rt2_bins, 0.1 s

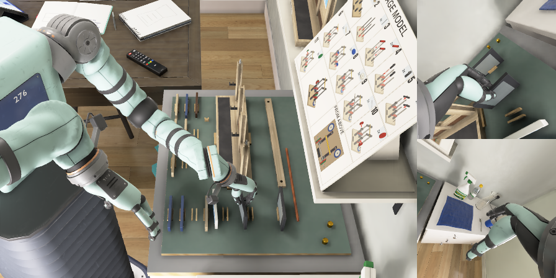R 430 -55 453, 0 0 -100, 100 0 0, 81, tips 13 -10 103, 18 89 104, 3 90 105. L 478 299 77, 0 0 -100, -77 -64 0, 5, tips 13 -30 105, 18 -47 106, 3 -47 106. Base. Camera 746 -316 1106, -34 56 -76, 85 53 0

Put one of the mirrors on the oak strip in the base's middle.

0 128 128 128 128 128 128 0 128 128 128 128 128 128 128 128 128 128 128 128 128 128 128 255 128 124 127 127 130 127 128 128 128 128 128 128
